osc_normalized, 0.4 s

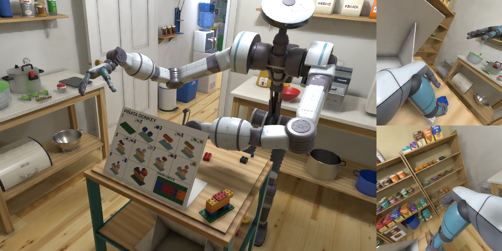R 680 -692 1145, 52 62 -59, 76 -65 0, 119, tips 21 -14 152, 30 130 154, 6 130 155. L 590 -424 930, -37 -73 -57, -89 45 0, 34, tips 21 -21 153, 22 -95 154, 9 -54 93. Base. Camera 1573 311 1628, -78 -43 -45, -51 86 6

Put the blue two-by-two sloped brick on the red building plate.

[0.000, 0.000, 0.000, 0.000, 0.000, 0.000, -1.00, 0.000, 0.000, 0.000, 0.000, 0.000, 0.000, 0.000, 0.000, 0.000, -0.069, -0.141, -0.094, 0.000, 0.001, 0.014, 0.44, 0.000, 0.000, 0.000, 0.000, 0.000, 0.000, 0.000, 0.000, 0.000, 0.000, 0.000, 0.000]
